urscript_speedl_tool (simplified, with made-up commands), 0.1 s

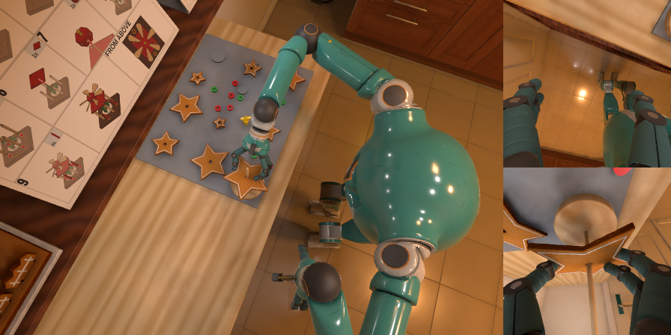R 5 955 291, -21 80 -56, 92 -4 -40, 73, tips 0 -50 145, 12 48 144, -12 32 143. L 140 829 -37, -1 100 -1, 10 1 100, 126, tips 0 75 145, 12 -74 147, -12 -74 147. Base. Camera 1058, 2 95 31, 100 -2 0

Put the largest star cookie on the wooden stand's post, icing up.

right: speedl(in_tool([0.082, -0.004, 0.105, 0.00, 0.00, 0.00]), a=5)
right: rq_move(138)
right: set_thumb([0.000, 0.000, 0.000])
right: set_index([0.000, 0.000, 0.000])
right: set_middle([0.000, 0.000, 0.000])
left: speedl(in_tool([0.000, 0.000, 0.000, 0.00, 0.00, 0.00]), a=5)
left: rq_move(0)
left: set_thumb([0.000, 0.000, 0.000])
left: set_index([0.000, 0.000, 0.000])
left: set_middle([0.000, 0.000, 0.000])
set_base([0.000, 0.000, 0.00])
